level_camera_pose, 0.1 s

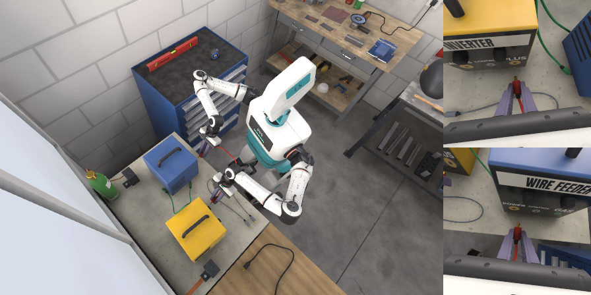R -58 1245 646, -29 92 -26, -68 -1 73, 19. L 16 1260 378, -32 91 -25, -69 -5 73, 19. Base. Camera 1314, 4 87 49, 100 -4 0
R485811411471592474432499573019 L504815345468591475431495573019 B500500500

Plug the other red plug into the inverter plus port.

R484814405470591470429500571000 L501816342467590472435500576000
